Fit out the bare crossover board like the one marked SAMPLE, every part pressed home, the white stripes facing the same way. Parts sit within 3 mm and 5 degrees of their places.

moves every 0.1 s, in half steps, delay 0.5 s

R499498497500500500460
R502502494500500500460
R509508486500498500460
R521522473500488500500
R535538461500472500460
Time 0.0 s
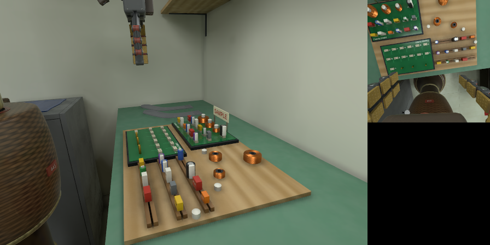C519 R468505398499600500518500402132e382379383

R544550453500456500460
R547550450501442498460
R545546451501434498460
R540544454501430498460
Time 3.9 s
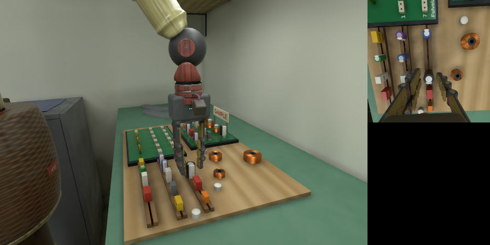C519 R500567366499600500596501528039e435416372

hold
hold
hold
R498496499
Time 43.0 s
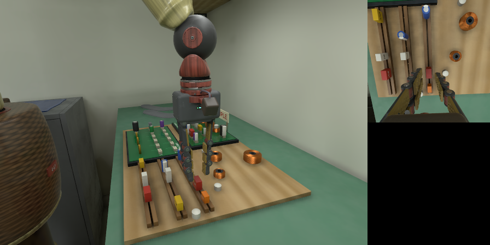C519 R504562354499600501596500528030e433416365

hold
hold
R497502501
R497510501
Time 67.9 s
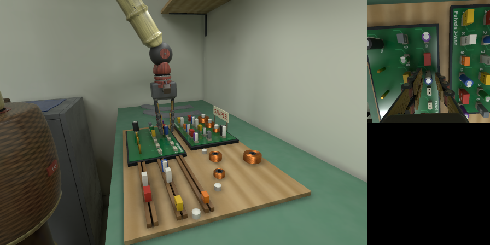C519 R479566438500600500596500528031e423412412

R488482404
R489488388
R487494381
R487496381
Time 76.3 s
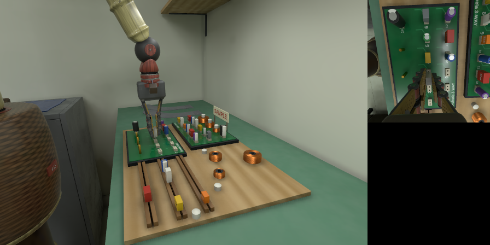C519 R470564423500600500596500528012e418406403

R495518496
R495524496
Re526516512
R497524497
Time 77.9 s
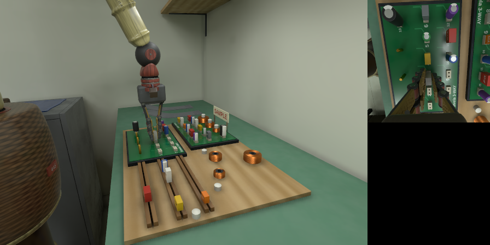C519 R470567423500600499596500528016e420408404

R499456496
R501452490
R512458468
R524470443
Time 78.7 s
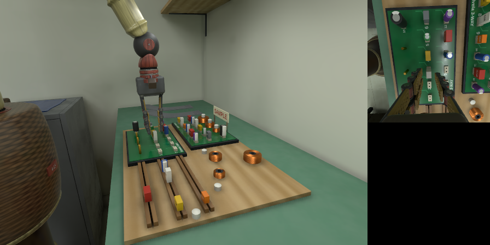C519 R470560423500600500596500528030e416403402

R547498389
R547496389
R548498387
R550498388
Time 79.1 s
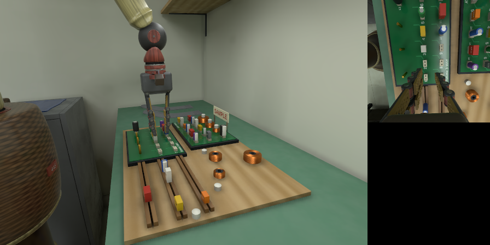C519 R478556405500600500596500528030e417401394

R549498390
R549496390498502499500
R547502389
R546508393
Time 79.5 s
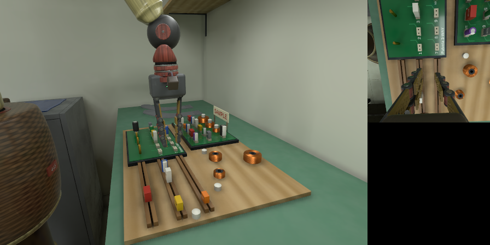C519 R488555383500600501596500528030e422404382

R541518408
R533526427
R518532455
R509528478
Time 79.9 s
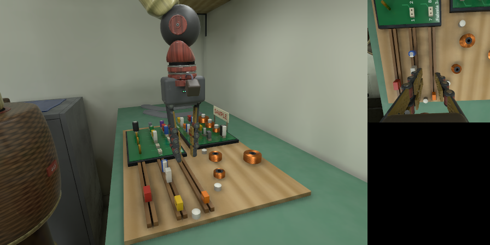C519 R498555361499600501596500528030e428408371

R501516496
hold
hold
hold
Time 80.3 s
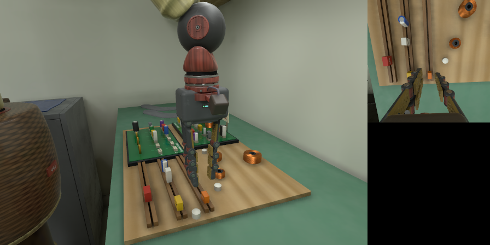C519 R507560343499600501596501528030e434416361

R497496501
hold
hold
R496496505
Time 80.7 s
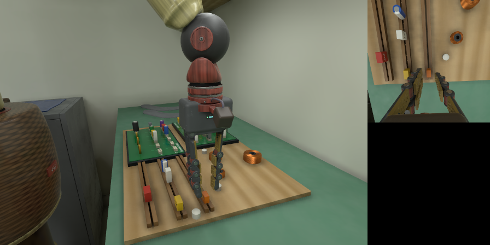C519 R507564342500600500596500528030e436419359

hold
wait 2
R497506501
R497518501
R497526501
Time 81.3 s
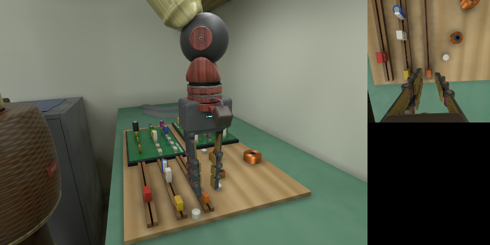C519 R507563342500600500596500528030e436419359

R497526501500500500470
R497518501
hold
hold
R497496501
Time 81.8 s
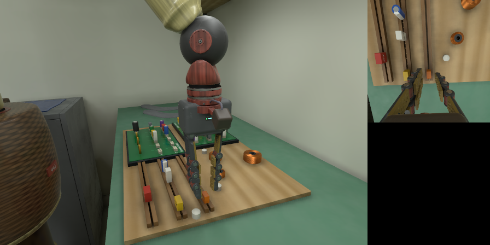C519 R507565342500600500596500528030e437420359

hold
hold
hold
hold
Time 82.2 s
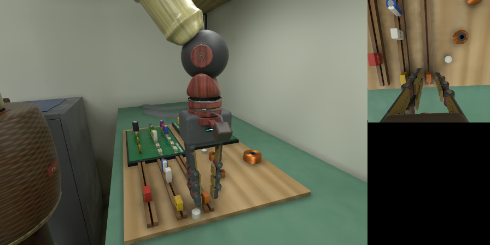C519 R507570342499600500596501528030e438423358

R497494501
R497492501
R497480501
R497468503
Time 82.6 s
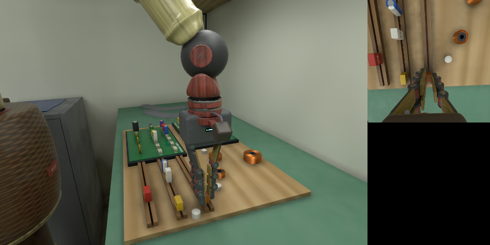C519 R507570342500600500596500528012e438423358

R495452509
R492446520
R486450544
R478462569
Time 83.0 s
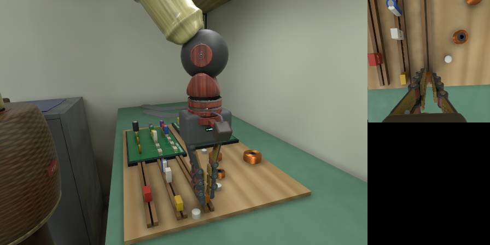C519 R507570342500600500596500528011e438422358

R474476590
R470484602
R466492607
R466494607
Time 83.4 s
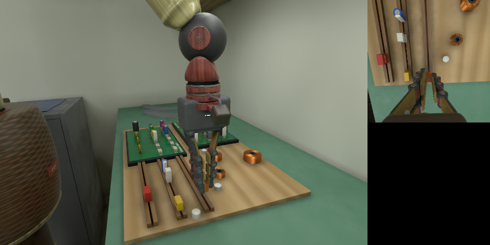C519 R507563343500600500596500527011e435417360

R466496607
R466496607
R468496607
R468496607
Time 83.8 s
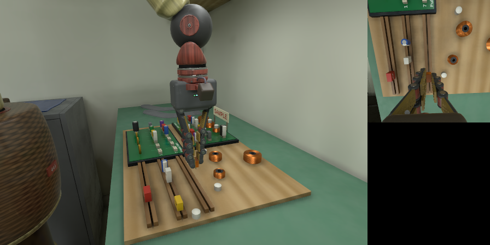C519 R502557360500600499596500527011e430411369

R466498607502498501500
R465498604
R467498605
R470498604
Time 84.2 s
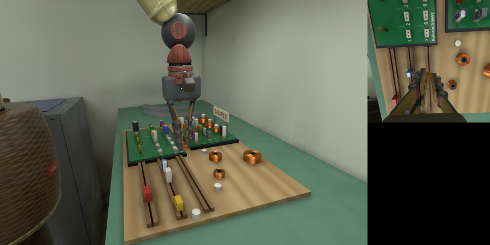C519 R496556382500600499596501527011e427408380

R470504595
R474508582
R483510555
R490510531
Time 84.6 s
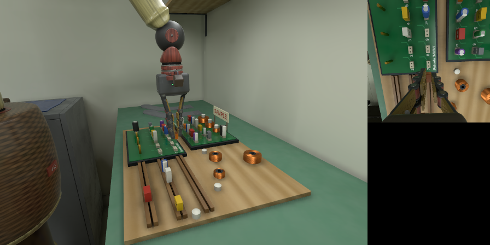C519 R490556401500600499596501528011e424406392

R496508511
R497506501
hold
hold
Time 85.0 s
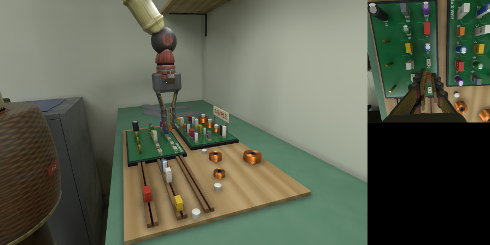C519 R483558423500600499596501528011e421406402

hold
hold
hold
R499498496
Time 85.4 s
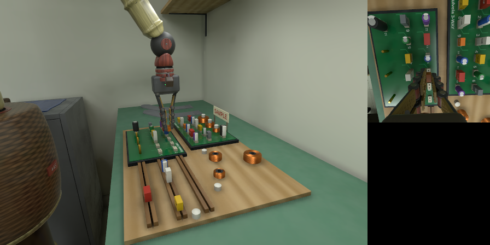C519 R482560427499600499596501528011e422408405

hold
R499498496
hold
R499496497
hold
R499498497
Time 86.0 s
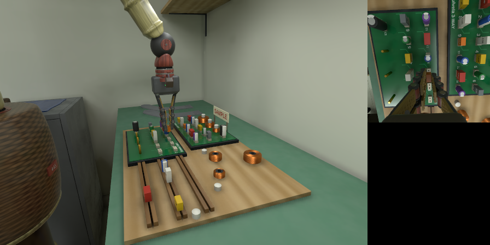C519 R482560427499600500596501528011e422408404

R499506497
R498516499
R498518499
R498516499
R497510497
R497510497
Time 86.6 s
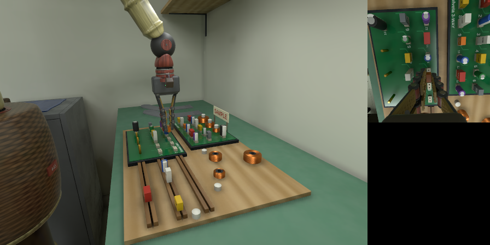C519 R482560427499600500596501528011e422408404

R497508497
R499510497
R499510497
R497512497
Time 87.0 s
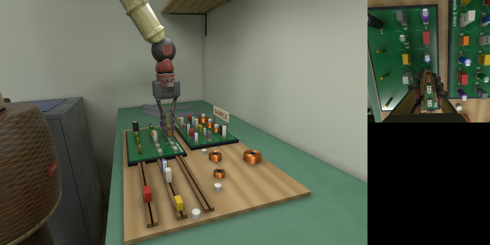C519 R483564427499600500596501528011e424410405

R497518497
R495524496
R495524496
hold
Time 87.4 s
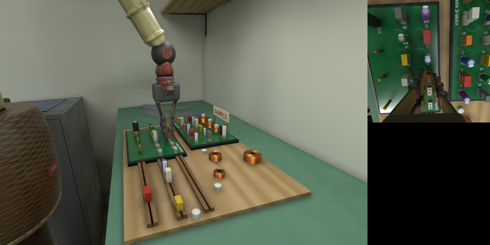C519 R482566427499600500596501528011e425412406

hold
R497510497500500500519
R499500497
R499498497
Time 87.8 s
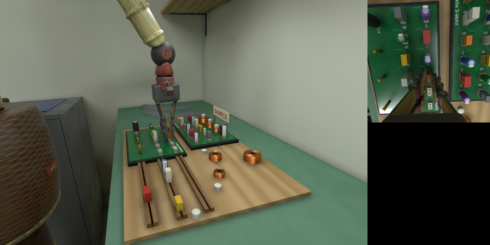C519 R482567427500600500596500528011e426413406

Re506496506
hold
hold
hold
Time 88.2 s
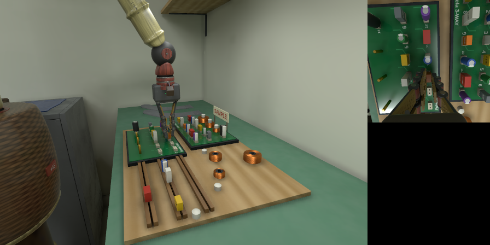C519 R482567427499600500596501528011e426413406

R496492499
R496482499
R499468496
R500456481
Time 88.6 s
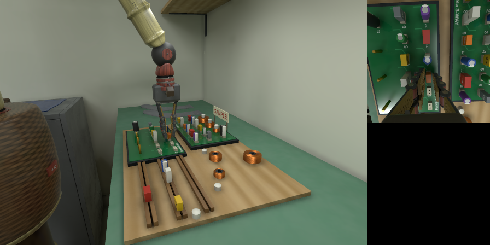C519 R483567427499600500596501528022e426412406

R500452460
R498460426
R500470399
R497484382
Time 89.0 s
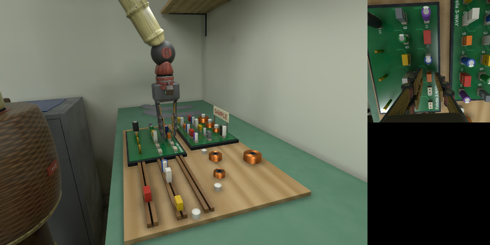C519 R482566427499600500596501528030e425411406

R498494378
R498498378
R498500378498502499500
R499504384
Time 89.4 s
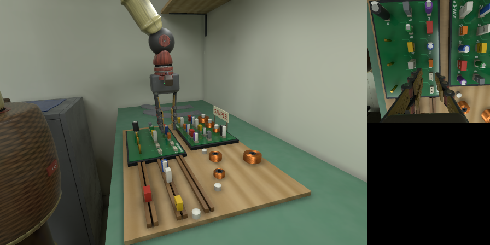C519 R482557417500600500596500528030e421405400

R499510395
R498514426
R499516456
R499510483
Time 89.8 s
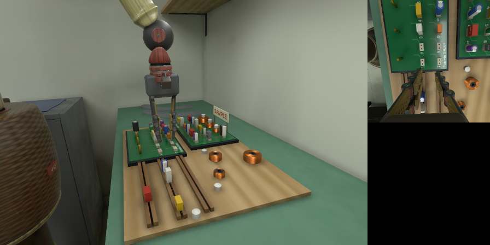C519 R482556396500600501596500528030e420403387

hold
hold
hold
hold
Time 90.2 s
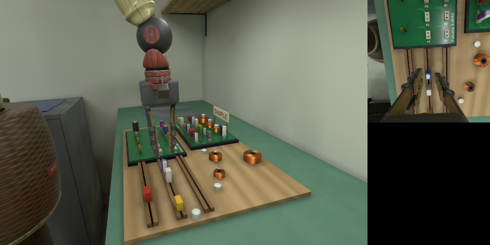C519 R482559375500600501596500527030e421404377

R498498499
hold
R497500501
hold
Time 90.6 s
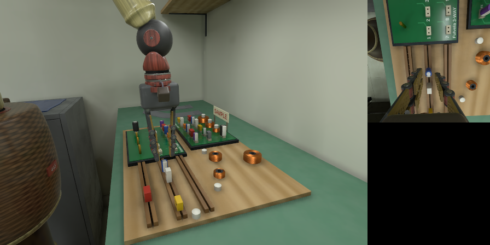C519 R483560374500600500596500527030e422405376

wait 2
R498504499
R498512499
R498528499
R498536499
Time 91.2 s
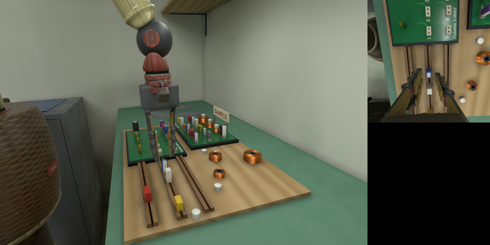C519 R483560374500600500596500527030e423405376

R498536499
R498524499500500500470
R498512499
hold
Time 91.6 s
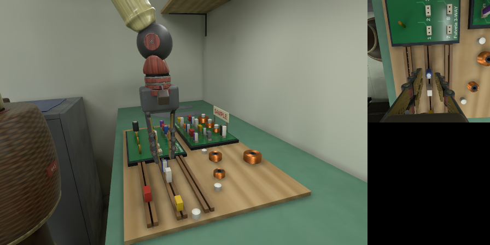C519 R482562374500600500596500527030e423406376

R498498499
hold
R498498499
hold
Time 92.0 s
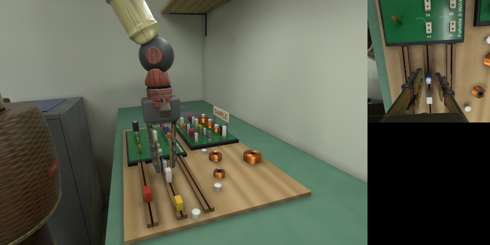C519 R483569374499600500596501527030e427410376

hold
hold
hold
R498494499
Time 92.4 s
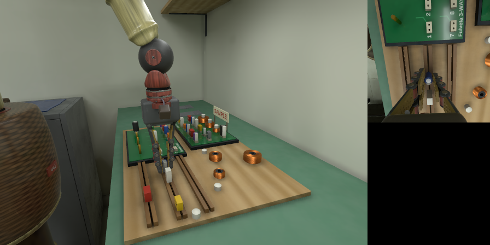C519 R483569374500600500596500527017e428411376

R498480499
R497464501
R495450509500508500500
R492444520500520500500
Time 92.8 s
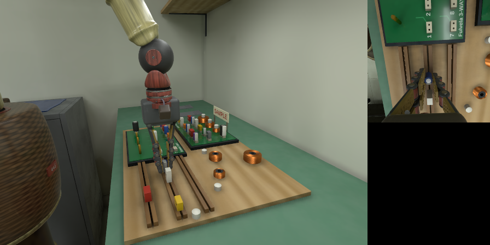C519 R483569374500600500596501527016e428411376

R492454531500546500500
R493468536502570501500
R489484534502584501500
R490488531503588499500
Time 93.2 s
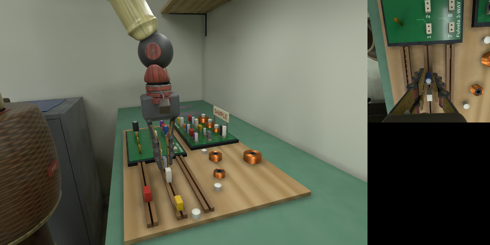C519 R483565374500600500596500527015e426409376

R491492529500588500500
R491492529502588501500
R493494529502588501500
R491496529501588498500
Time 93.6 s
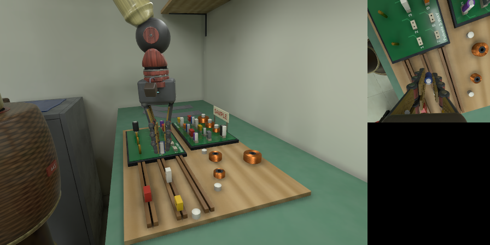C519 R481558379500600500600500499015e421403379

R491496529500588500500
R490494531502588501500
R491496529502588501500
R491496529501586498500
